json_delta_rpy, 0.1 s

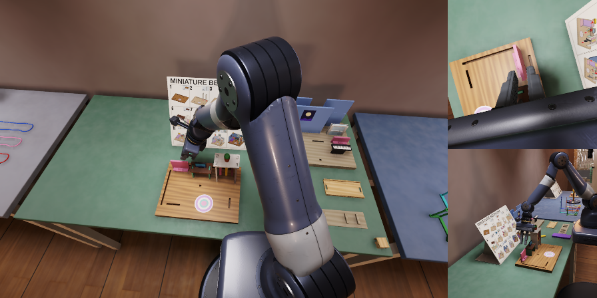R 430 350 127, 0 44 -90, 100 0 0, 17. Base. Head 5 55. Camera 12 162 787, 57 5 -82, 10 -100 0

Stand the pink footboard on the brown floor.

{"arm": {"position": {"x": 9.4, "y": -20.5, "z": 11.4}, "rotation": {"roll": -0.4, "pitch": -0.1, "yaw": 0.0}}}
